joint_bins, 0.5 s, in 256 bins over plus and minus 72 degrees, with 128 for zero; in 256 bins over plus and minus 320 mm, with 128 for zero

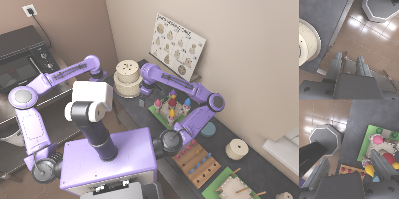R joints 94 65 116 129 -23 -131 64, 372 -199 351, 8 11 -99, 78 -62 0, 94. L joints 127 17 61 83 -20 -94 -55, 517 39 318, -3 -6 -100, -70 72 -3, 34. Torso joints 765. Base. Camera -191 -117 1073, 60 -11 -79, -19 -98 -2

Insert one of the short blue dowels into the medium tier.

128 128 128 128 128 128 128 254 128 128 128 127 128 127 127 93 128 128 128 96
